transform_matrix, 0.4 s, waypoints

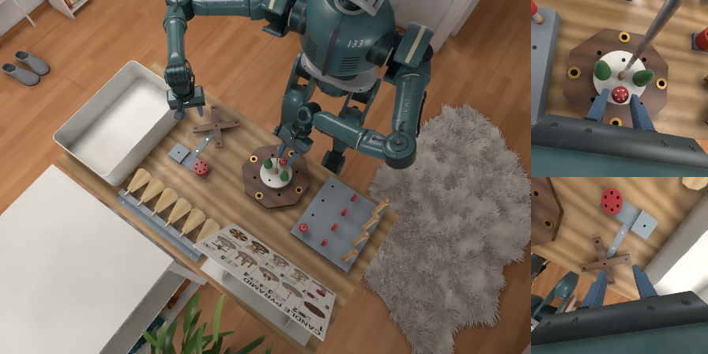R 445 -343 1009, -1 0 -100, 59 -81 -1, 46. L 406 -7 905, 48 -12 -87, -25 -97 0, 38. Base. Camera 889 176 2078, -31 -17 -94, -47 89 -1
right matrix: 0.807 0.590 -0.006 0.445 0.590 -0.807 0.004 -0.343 -0.003 -0.007 -1.000 1.009; gripper: 0.046
left matrix: 0.839 -0.251 0.482 0.406 -0.217 -0.968 -0.125 -0.007 0.498 0.000 -0.867 0.905; gripper: 0.038
base: 0.000 0.000 0.000

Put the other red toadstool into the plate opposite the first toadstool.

right matrix: 0.807 0.590 -0.006 0.445 0.590 -0.807 0.003 -0.343 -0.003 -0.006 -1.000 1.009
left matrix: 0.737 -0.528 0.422 0.435 -0.459 -0.849 -0.261 0.034 0.496 -0.001 -0.868 0.939; gripper: 0.044
